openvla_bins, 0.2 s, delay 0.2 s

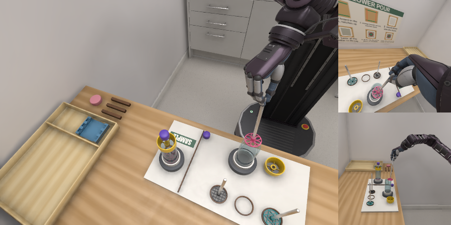R 215 -31 424, 24 80 55, -93 34 -10, 0, tips 14 33 104, 20 49 106, 5 41 105, -8 35 52, -18 33 47. Base. Camera 677, -12 -56 -82

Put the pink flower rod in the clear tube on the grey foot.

128 127 132 128 128 128 1 128 128 128 128 128 128 128 128 128 128 128 128 128 128 128 128 128 128
